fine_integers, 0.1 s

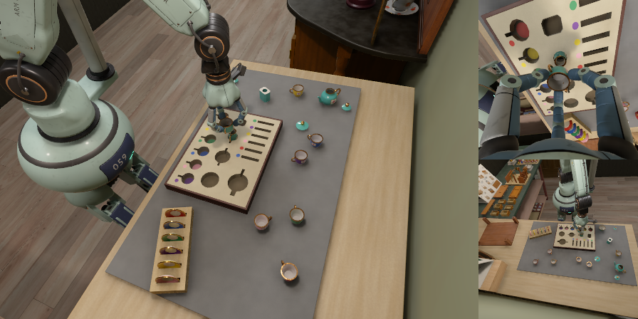R 378 145 113, -1 0 -100, 71 -70 -1, 36, tips 0 -25 146, 23 13 146, -22 13 146. Base. Camera 660 -344 682, -28 53 -80, 93 36 -8
37812,14497,11294,-28951,-12120,139,3568,0,-2513,14645,2276,1315,14590,-2238,1345,14628,0,0,0

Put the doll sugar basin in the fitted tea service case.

38306,9763,10192,-30079,-9241,120,2085,0,-1689,14374,1284,778,14196,-1216,676,14233,4,-4,0
